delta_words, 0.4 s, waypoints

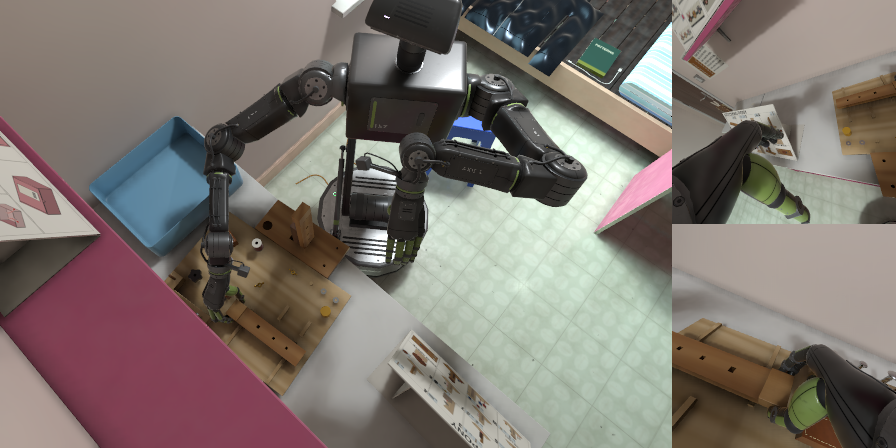R -283 1220 206, 32 92 -23, -57 0 -82, 44, tips 15 17 124, 24 75 125, 7 75 125, -10 40 61, -21 39 55. L 137 910 323, 0 100 0, 11 0 99, 96, tips 15 12 123, 21 -106 124, 4 -106 125, -13 -107 122, -28 -104 102. Base. Camera 1261, 1 93 36, 100 -1 0

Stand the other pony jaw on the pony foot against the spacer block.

R right 8 up 41 near 6 tipaway 6 tipleft 9 close 15t504540487i498478495m499480493r500500496l500501497 L right 0 B500500500
